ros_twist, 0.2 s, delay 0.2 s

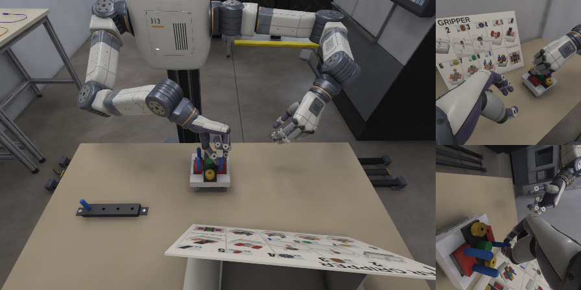R 595 174 121, 56 23 -80, -34 94 3, 0, tips 15 35 124, 16 55 125, 6 45 63, -10 43 56, -22 42 51. L 529 334 165, -15 -56 -82, -97 25 0, 32, tips 15 -23 124, 24 -71 125, 6 -71 125, -10 -40 66, -21 -39 59. Camera 980 151 607, -67 2 -74, 2 100 1

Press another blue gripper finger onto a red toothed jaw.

right_twist: {linear: {x: 0.000, y: 0.009, z: -0.010}, angular: {x: 0.00, y: 0.00, z: 0.00}}
right_gripper: {position: 0.000}
right_thumb: {thumb_x: -0.002, thumb_y: -0.019, thumb_z: 0.014}
right_index: {index_x: -0.004, index_y: 0.017, index_z: 0.017}
right_middle: {middle_x: 0.000, middle_y: 0.000, middle_z: 0.000}
right_ring: {ring_x: 0.000, ring_y: 0.000, ring_z: 0.000}
right_little: {little_x: 0.000, little_y: 0.000, little_z: 0.000}
left_twist: {linear: {x: 0.000, y: 0.000, z: 0.000}, angular: {x: 0.00, y: 0.00, z: 0.00}}
left_gripper: {position: 0.032}
left_thumb: {thumb_x: 0.000, thumb_y: 0.000, thumb_z: 0.000}
left_index: {index_x: 0.000, index_y: 0.000, index_z: 0.000}
left_middle: {middle_x: 0.000, middle_y: 0.000, middle_z: 0.000}
left_ring: {ring_x: 0.000, ring_y: 0.000, ring_z: 0.000}
left_little: {little_x: 0.000, little_y: 0.000, little_z: 0.000}
